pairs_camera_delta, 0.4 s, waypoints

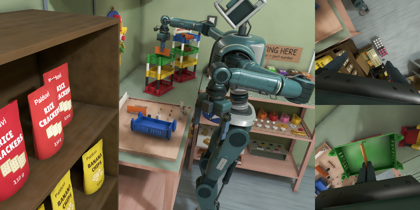R 35 -394 1917, -8 90 43, 53 -32 79, 2. L 186 83 956, -7 90 43, 63 37 -68, 110. Base. Camera 1580, 7 -90 -42

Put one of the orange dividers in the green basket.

R: position x=-1 y=+8 z=+4 grip=-2 | base forward=+0 left=+0 turn_left=+0.0
